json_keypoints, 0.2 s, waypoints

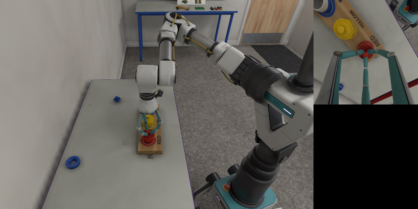R 493 -245 87, 1 0 -100, 0 100 0, 11, tips 0 -12 199, 10 6 198, -10 6 199. Base. Camera 667 316 745, -27 -71 -65, -94 35 0
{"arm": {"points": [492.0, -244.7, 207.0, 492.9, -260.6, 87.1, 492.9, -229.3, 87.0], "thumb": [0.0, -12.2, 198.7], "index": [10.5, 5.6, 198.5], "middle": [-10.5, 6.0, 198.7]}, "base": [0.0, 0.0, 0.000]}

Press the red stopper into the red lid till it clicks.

{"arm": {"points": [492.7, -245.4, 198.9, 492.5, -255.7, 78.9, 492.5, -235.3, 78.9], "thumb": [0.0, -4.2, 195.7], "index": [0.5, -0.4, 194.5], "middle": [-0.5, 0.0, 194.7]}, "base": [0.2, 0.0, 0.000]}
